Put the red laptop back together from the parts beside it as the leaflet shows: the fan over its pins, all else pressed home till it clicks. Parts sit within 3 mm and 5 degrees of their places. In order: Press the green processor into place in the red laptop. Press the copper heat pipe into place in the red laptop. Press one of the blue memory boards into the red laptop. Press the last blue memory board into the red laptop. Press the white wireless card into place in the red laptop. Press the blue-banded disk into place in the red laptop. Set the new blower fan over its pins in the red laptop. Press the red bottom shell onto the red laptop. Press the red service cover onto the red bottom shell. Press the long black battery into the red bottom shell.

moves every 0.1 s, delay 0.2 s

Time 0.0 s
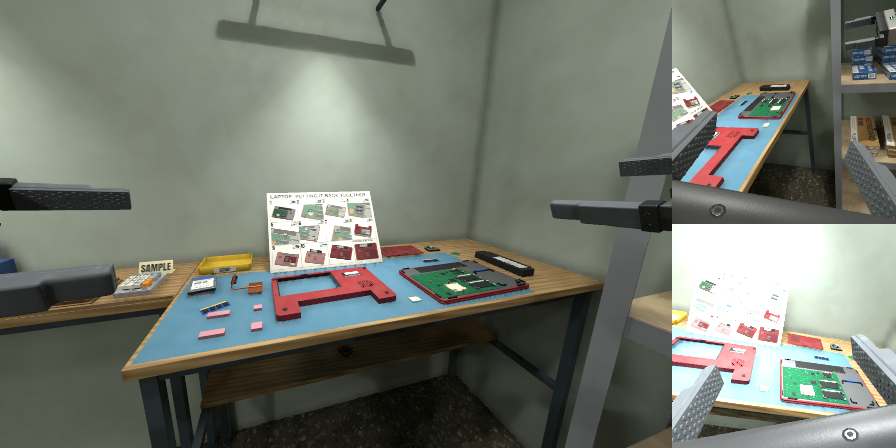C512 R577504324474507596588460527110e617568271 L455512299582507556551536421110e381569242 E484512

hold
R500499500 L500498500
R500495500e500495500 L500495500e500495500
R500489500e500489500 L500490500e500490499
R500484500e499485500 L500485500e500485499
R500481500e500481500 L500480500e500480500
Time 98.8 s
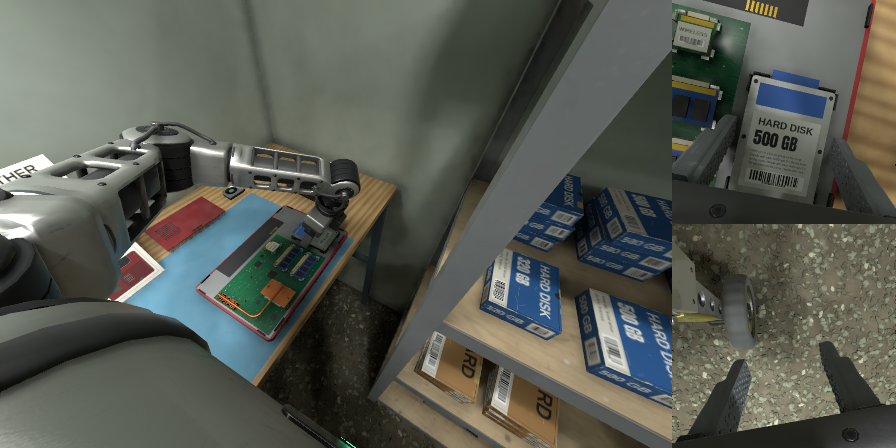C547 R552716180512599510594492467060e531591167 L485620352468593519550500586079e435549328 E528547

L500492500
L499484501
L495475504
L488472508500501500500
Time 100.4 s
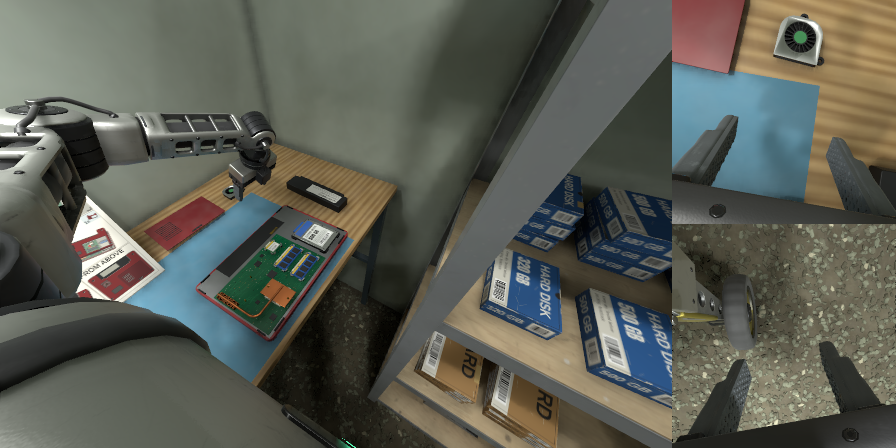C547 R552715180512599510594492467060e531591167 L437609385465590525558500582077e411539320 E528547

L460509527501502501500
L467515523501501501500
L482511513
L495504504
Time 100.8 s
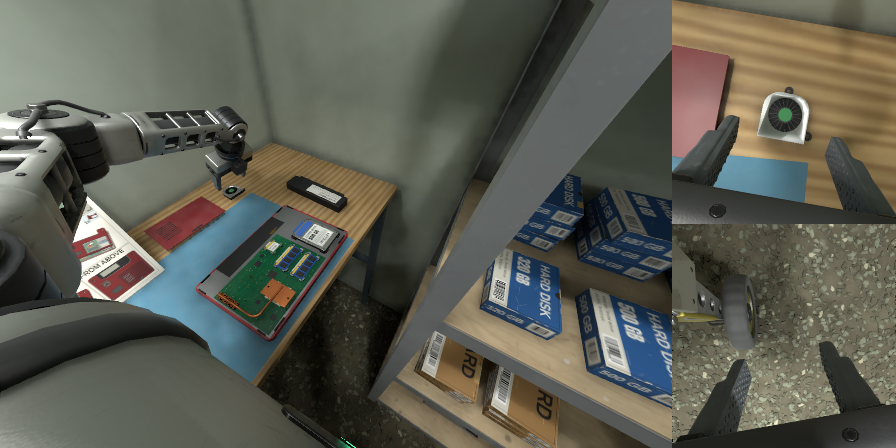C547 R552715180512599510594492467060e531591167 L419611398464589527560500580075e411540320 E528547

hold
L501500500
hold
hold
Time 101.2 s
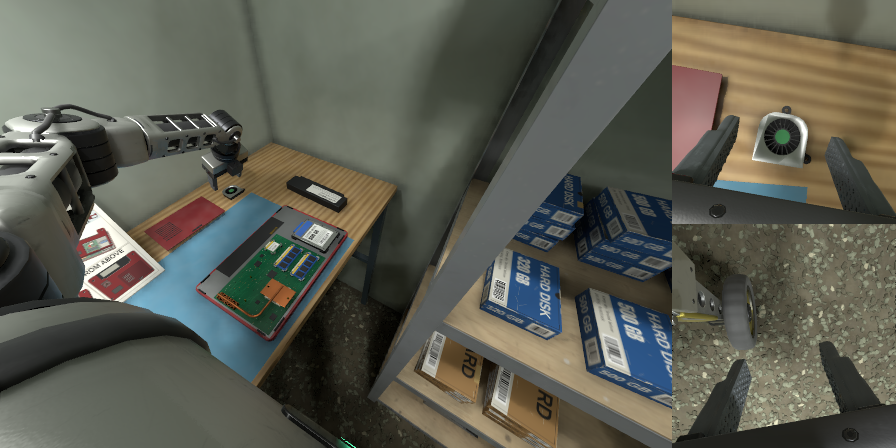C547 R552715180512599510594492467060e530591167 L416613400464589527561500580075e413541321 E528547

L500513502500499500488
L500526503500498500500
L500525502e512508505
L500515500
L500506500
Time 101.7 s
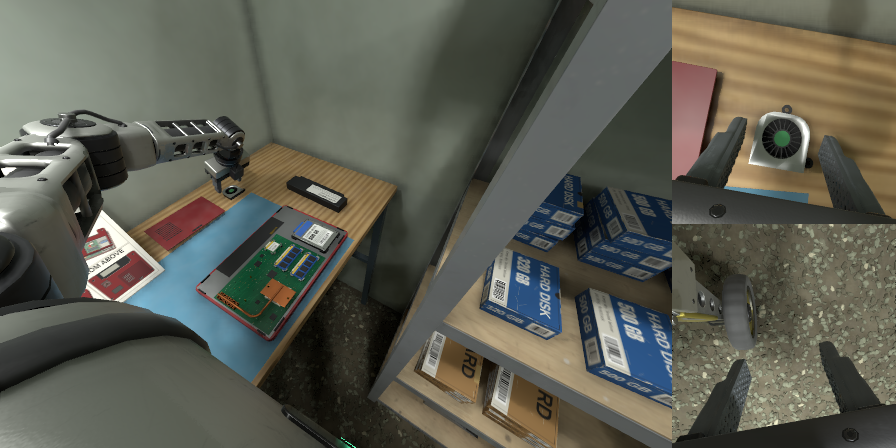C547 R552715180512599510594492467060e530591167 L416619401464589527559500580063e415544322 E528547

hold
hold
L500500500500500500477
L500500500
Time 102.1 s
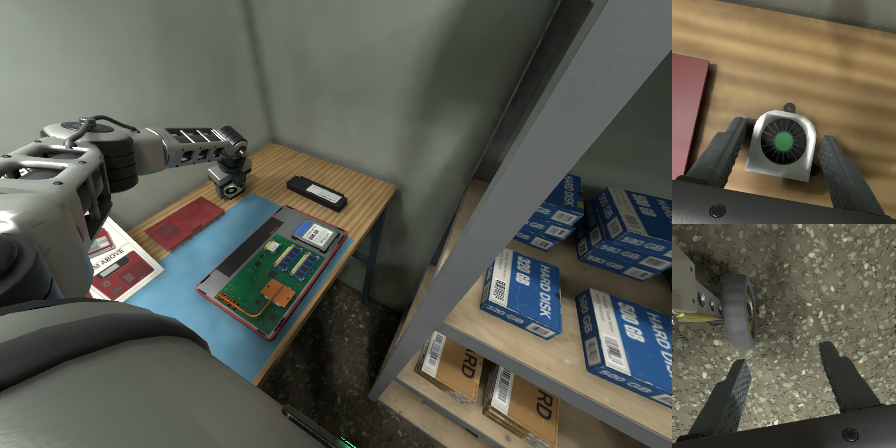C547 R552715180512599510594492467060e530591167 L416623401463589527559500581063e417545323 E528547

hold
hold
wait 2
L500493500
L500484500
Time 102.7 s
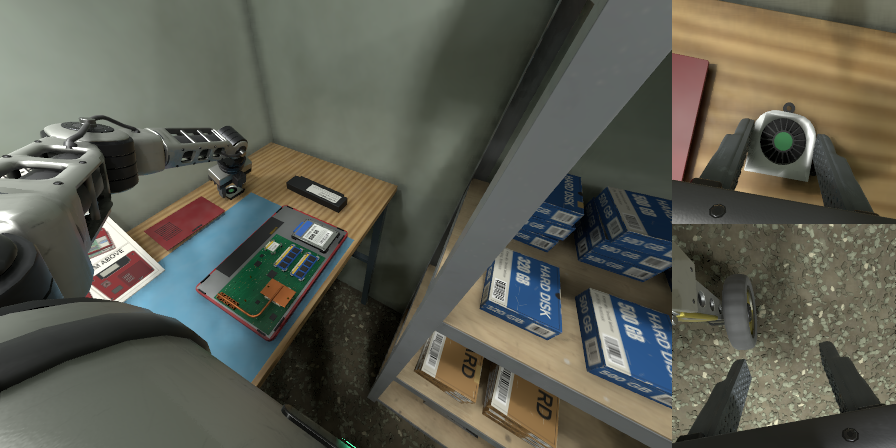C547 R552715180512599510594492467060e530591167 L416623401463589527559500581051e417545323 E528547

L500473499
L504469497
L513473489499505499500
L524482480497511499500
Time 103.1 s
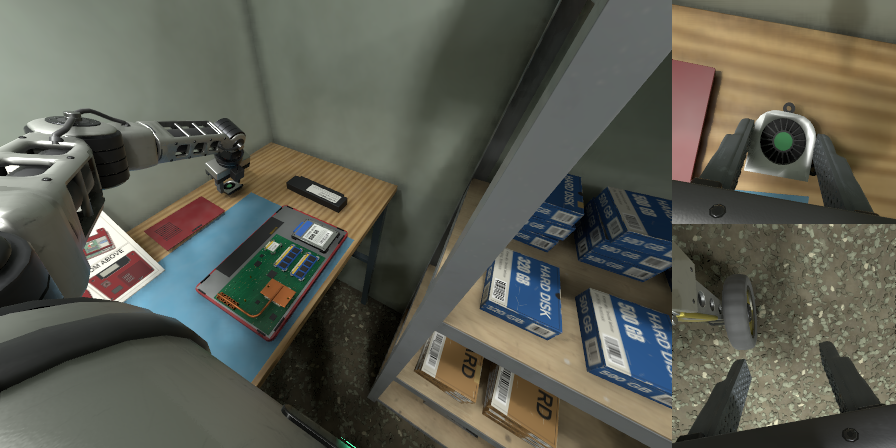C547 R552715180512599510594492467060e530591167 L416616401463589527559500581051e415542322 E528547

L531491474496515498500
L534498472495517498500
L535500471495518498500
L536500470496518498500
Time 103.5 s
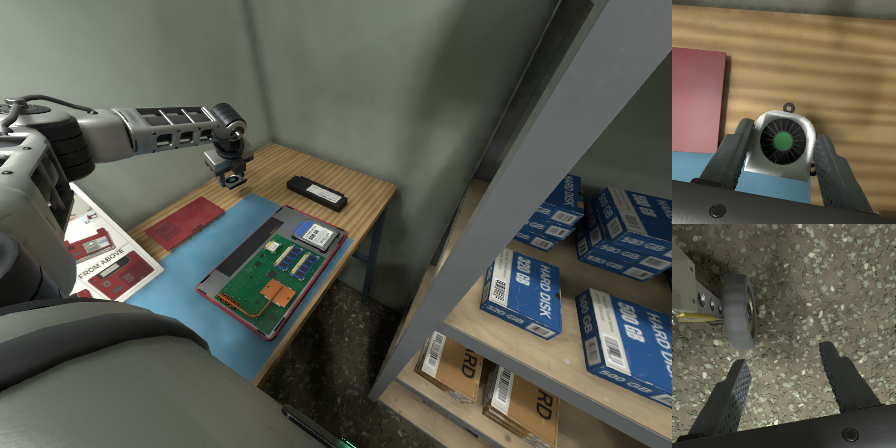C547 R552715180512599510594492467060e530591167 L425608393469591529570501571051e407538318 E528547

L537500470497518497500
L536501470497518497500
L536501471497519498500
L536500471498519498500e499498499
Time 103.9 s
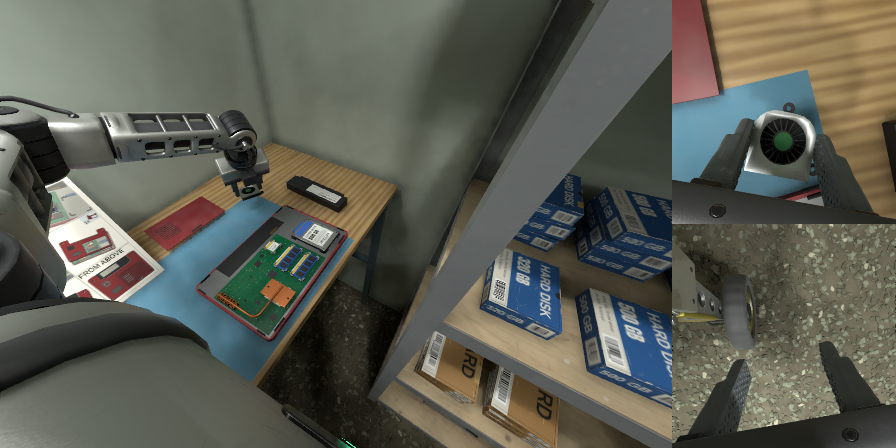C547 R552715180512599510594492467060e530591167 L441607380480593531587502550051e403537314 E528547

L536500470499518498500e501497501
L536500470499518498500
L536500471500519498500
L536499471500519499500
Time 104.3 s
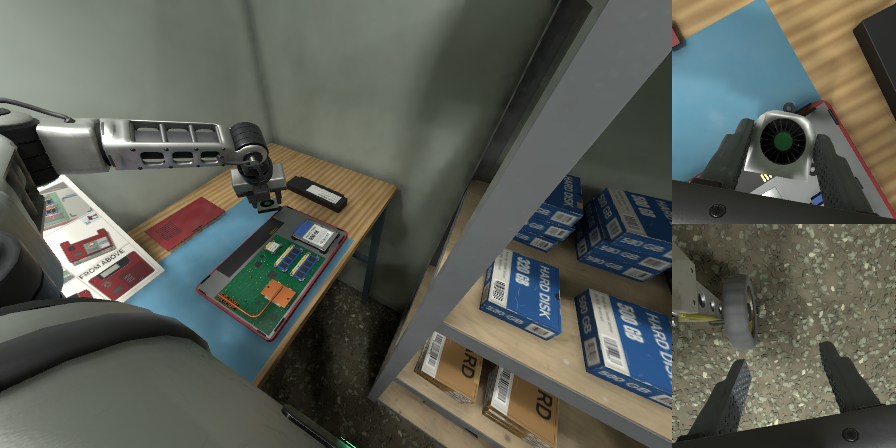C547 R552716180512599510594492467060e531591167 L456608367491594533597501524051e402536313 E528547

L535499470501518499500
L535499471501518498500
L536499471501518498500
L536499471502518499500e514502511
